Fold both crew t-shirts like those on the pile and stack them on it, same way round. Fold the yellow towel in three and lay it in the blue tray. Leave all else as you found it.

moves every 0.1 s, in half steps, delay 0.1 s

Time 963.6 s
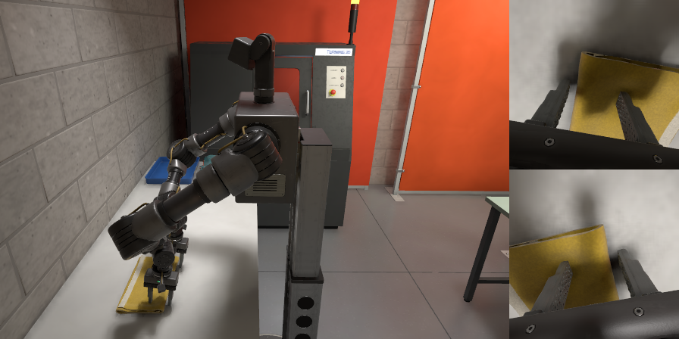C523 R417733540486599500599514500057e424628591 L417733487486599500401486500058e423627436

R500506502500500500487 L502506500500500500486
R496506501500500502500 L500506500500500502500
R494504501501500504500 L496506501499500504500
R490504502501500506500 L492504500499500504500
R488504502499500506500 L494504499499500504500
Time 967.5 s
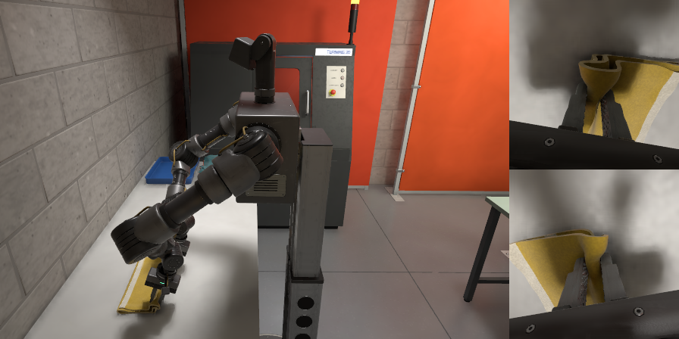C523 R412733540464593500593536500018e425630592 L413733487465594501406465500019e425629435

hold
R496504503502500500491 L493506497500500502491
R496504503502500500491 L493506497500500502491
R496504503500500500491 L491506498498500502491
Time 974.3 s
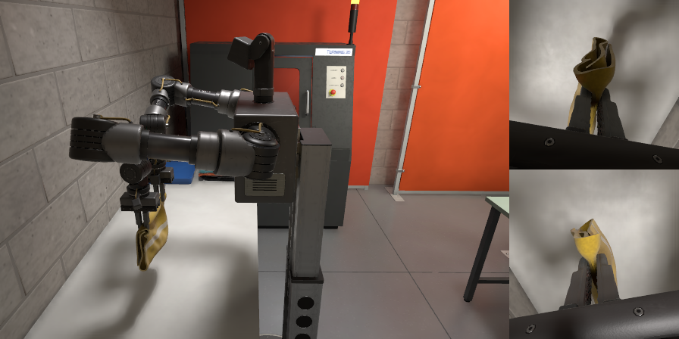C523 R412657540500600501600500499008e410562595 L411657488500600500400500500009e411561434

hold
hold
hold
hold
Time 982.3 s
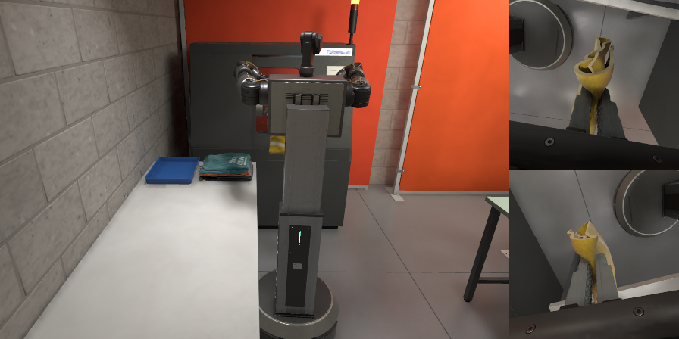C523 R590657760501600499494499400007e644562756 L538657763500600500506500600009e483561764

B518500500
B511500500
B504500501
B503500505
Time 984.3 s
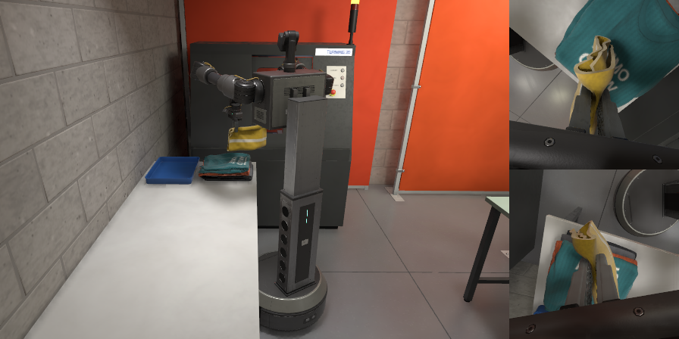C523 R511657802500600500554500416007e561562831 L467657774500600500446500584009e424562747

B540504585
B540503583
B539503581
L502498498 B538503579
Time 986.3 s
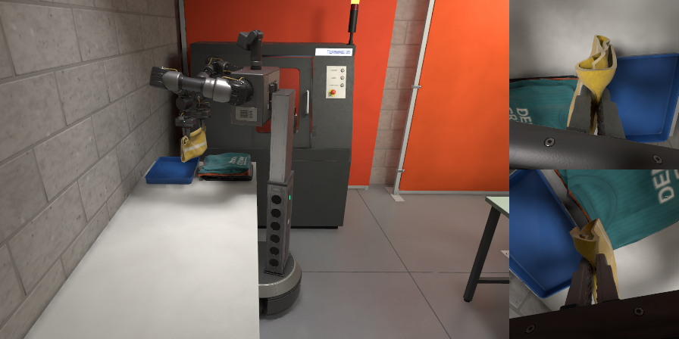C523 R417657781500600500595500470007e431562833 L402657731500600500404500529009e385562679

hold
hold
hold
hold
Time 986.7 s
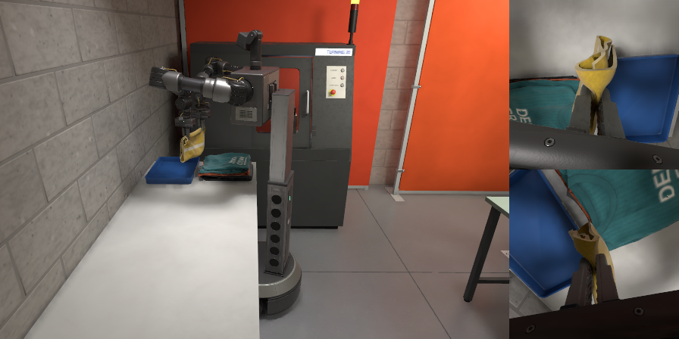C523 R416657780500600500596500470007e431562833 L401657731500600500404500529009e385562679

B500500500
hold
hold
hold
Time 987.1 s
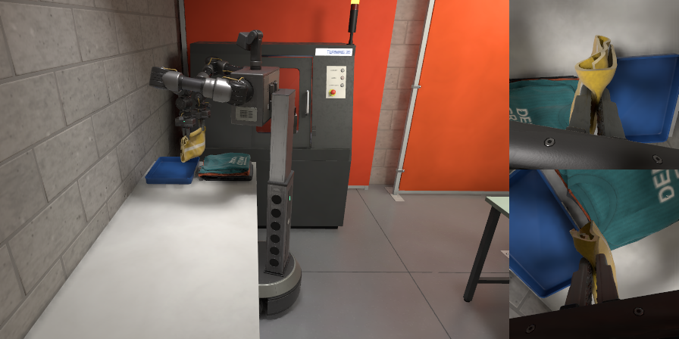C523 R416657780500600500596500470007e431562833 L401657731500600500404500529009e385562679

hold
hold
hold
hold
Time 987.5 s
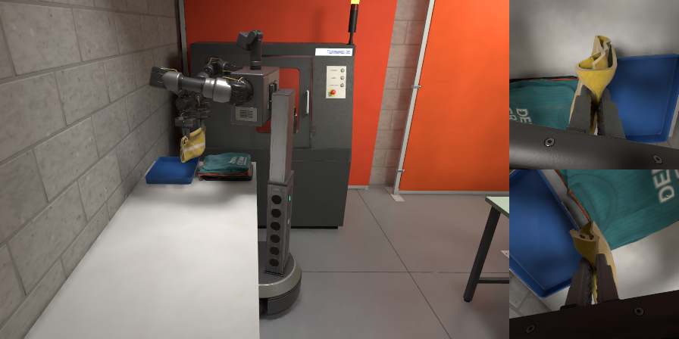C523 R416657780500600500596500470007e431562833 L401657731500600500404500529009e385562679

hold
hold
hold
hold
R493500505500498502500 L493500505500498502500
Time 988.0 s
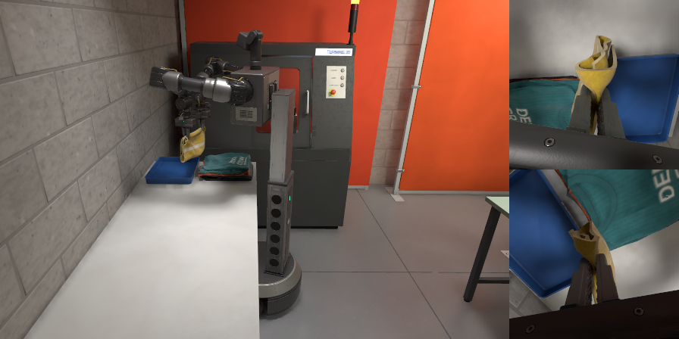C523 R416657780500600500596500470007e431562833 L401657731500600500404500529009e385562679

R484504511 L485504509501496504500
R471506518501496506500 L477506517501496506500
R464510523501494506500 L469508520501494506500
R456510527501494508500 L462510525501494508500
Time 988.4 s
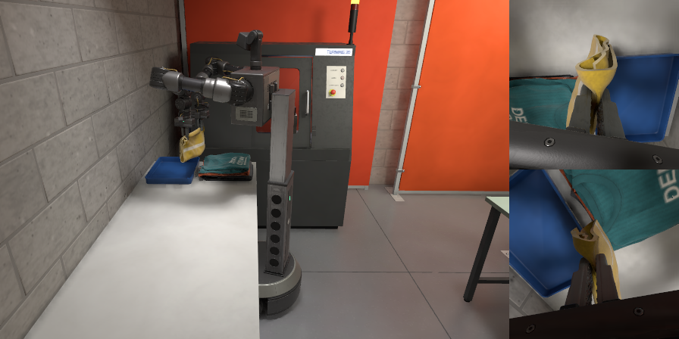C523 R414658782499600501596501471007e431562834 L399658732498600500404498528009e385562680

R455512529501494508500 L460512526502494510500
R453512529502494510500 L460512528502494510500
R451514530502494510500 L462512525502494510500
R451514530502494510500 L462514525502494510500
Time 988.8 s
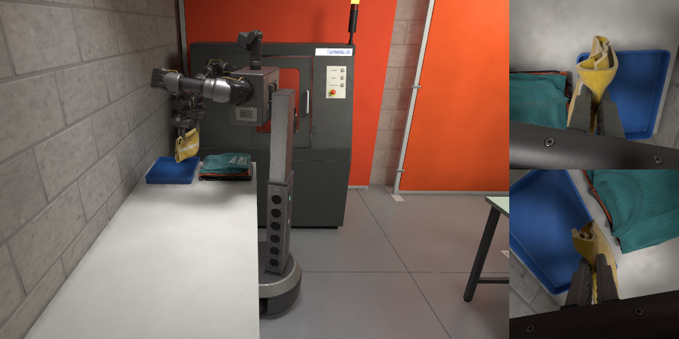C523 R405660787494600501597506475007e432564836 L392660737494600501403494525009e385564683

R452514527502494510500 L462514525502494510500
R452514527502494510500e501508504 L462516525502492510500
R452516527502494510500e500506502 L464516525502492510500
R450514528502492512500 L466516525502492510500
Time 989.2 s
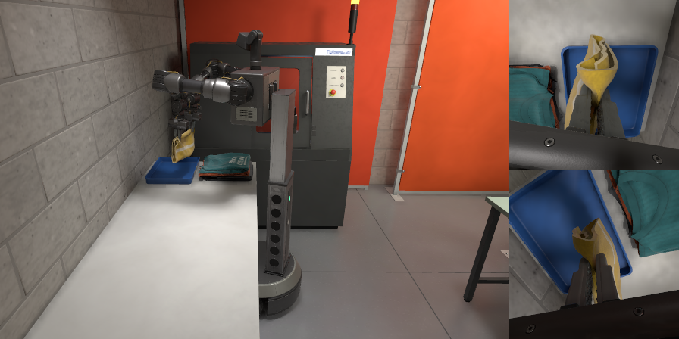C523 R396663793488599502597512479007e432566837 L384663742488599501403488521009e386566688

R452516527502490512500 L466516525502492510500
R450514528502490510500 L466514525502492512500
R451516530502490510500 L468516524502490512500
R451518530502492510500 L468516526502490512500e508508533
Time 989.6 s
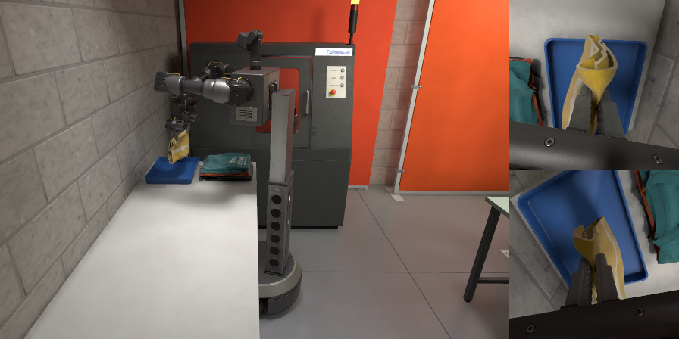C523 R385666799481598502597519485007e433569838 L377666748481598502403481515009e387570694

R451518530500490512500 L468518526502490512500
R450518528500490512500 L468518526502490512500
R452518527502490512500 L472520524502490510500
R451520523502492510500 L472520524502490510500
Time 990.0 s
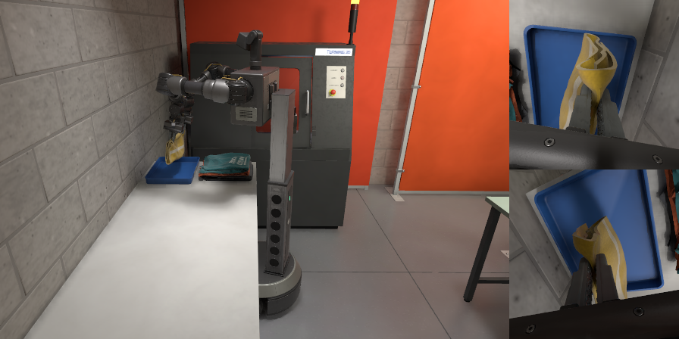C523 R377669804476597501596524490007e433572839 L372669752476597501404476510009e388572698

R451522521502490510500 L469520520502490510500
R453524519502490510500e494518491 L469522518502490512500
R454524517502490512500 L466524516502490512500
R456524514502492512500 L466526514502492512500
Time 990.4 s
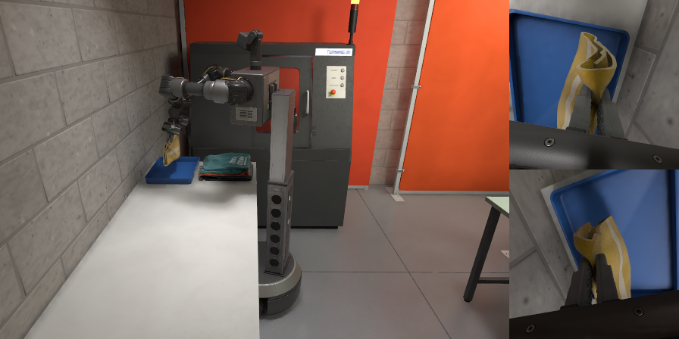C523 R366675808469595501595531497007e432577837 L365674757469595501405469503009e390577705

R457528512500494510500 L465530511500494510500
R459534510500498510500 L465532509500496510500
R461536507500500510500 L463536507500498510500
R464538505502500510500 L462538505500500510500
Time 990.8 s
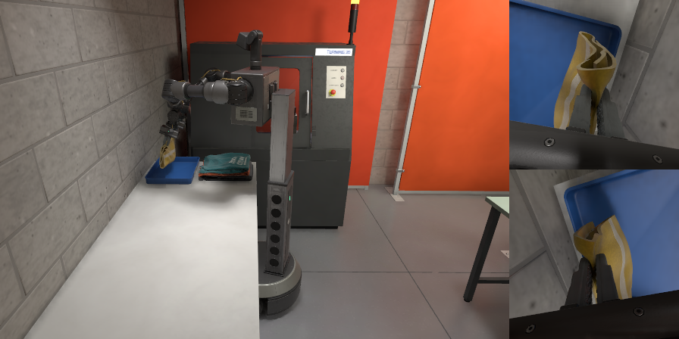C523 R359679810464593500593536500007e431582835 L360679759465593500407465500009e392582708

R466536504502500510500 L466536504502500510500
R472530503500500508500 L472530501502500510500
R482524501499500506500 L478524500
R490512502 L488512500
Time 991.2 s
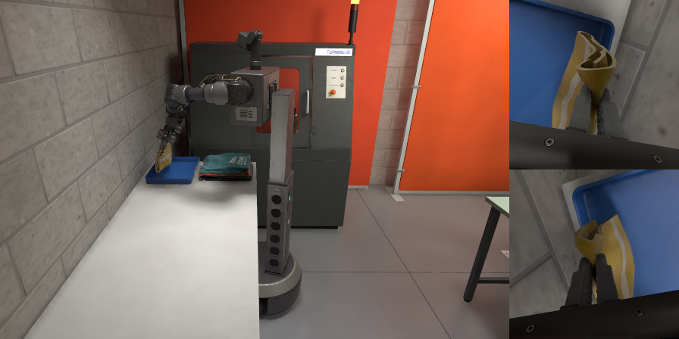C523 R353687811460591500591540500007e430589831 L353686760459591500409459500009e393588710

hold
hold
hold
hold
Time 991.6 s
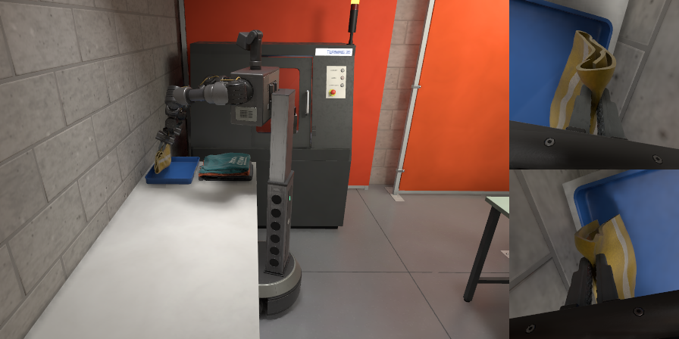C523 R351688811458591500591542500007e430591830 L351688760458591500409458500009e394590711

hold
hold
hold
hold
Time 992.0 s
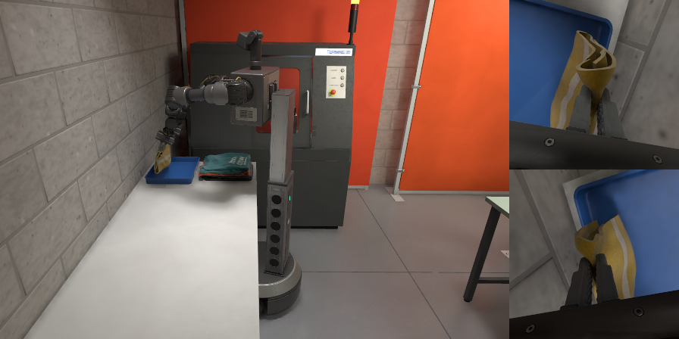C523 R351688811458591500591542500007e430591830 L351688760458591500409458500009e394590711

R490500500500498502500 L490502500
R480504502 L480506502498500502500
R472510501 L472512503e509526506
R472516503502500502500 L472516503e510530510
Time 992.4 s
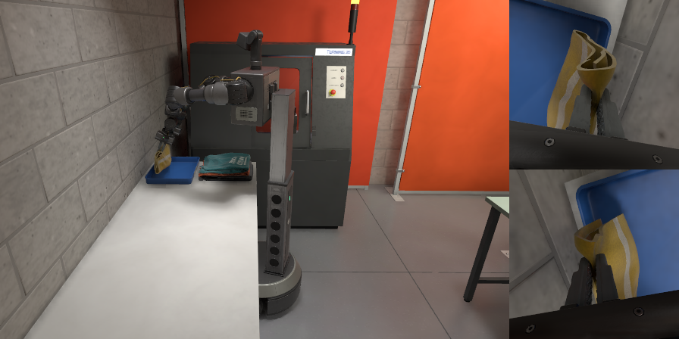C523 R350688812458591499591542500007e429592828 L350688760458591500409458500009e394591712

R478520502 L476520500e510528508
R486522501 L484522501501500504500e510522510
R498526500 L498526500
R513528502 L513528502
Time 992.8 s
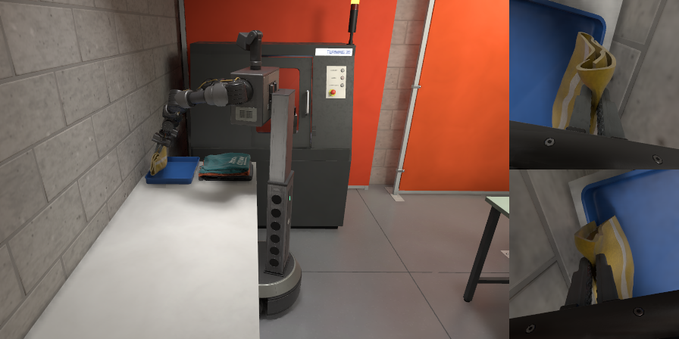C523 R345692812458591500591542500007e428597822 L345692760458591500409458500009e396596713

R521528502 L522530500
R527528501 L526528499500500500500
R529526501 L528526499
R530524498500500500500 L530522498
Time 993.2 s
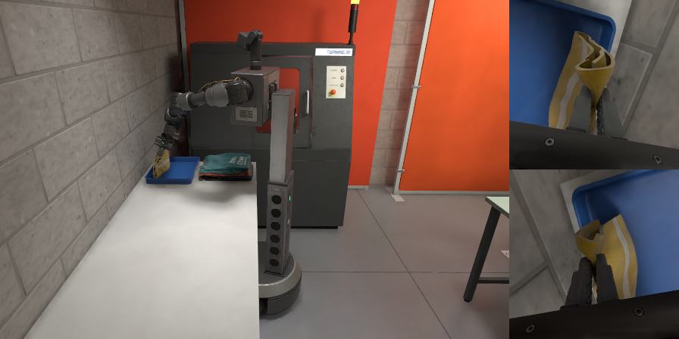C523 R348698812458591500591542500007e429600823 L348698760458591500409458500009e397600714

R531522500 L533522500500500500500
R533522500500500498500 L533522500
R533524500 L531524500500500498500
R531524500500500498500 L531524500
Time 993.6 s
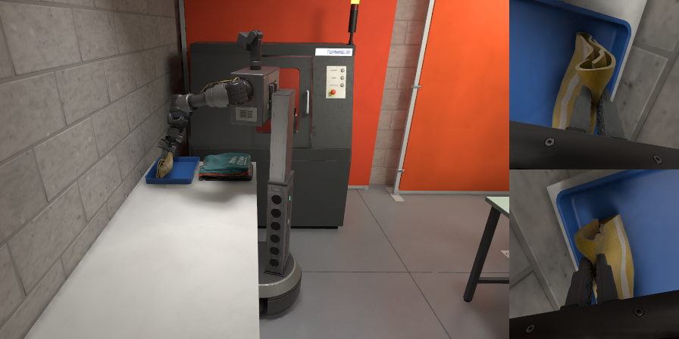C523 R354702812458591500591542500007e431601827 L354702760458591500409458500009e398602713

R529526501500500498500 L528526499500500498500
R526526499500500498500 L528528499500500498500e507526495
R527528501501500496500 L526528499500500498500
R525528501 L524528500500500498500
